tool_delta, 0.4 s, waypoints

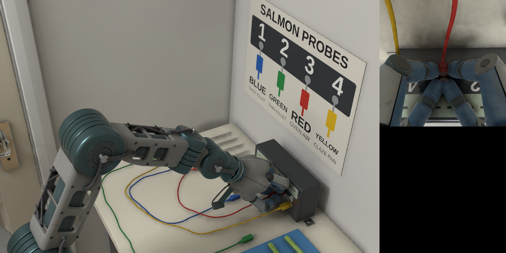R 211 888 945, 66 67 33, 11 -53 84, 11, tips 0 -19 156, 21 0 156, 0 11 152, -11 0 152. Camera 1826, 0 59 81, 100 0 0

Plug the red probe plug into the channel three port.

R504497496499499500526t500489502i510500501m500516505r483500505
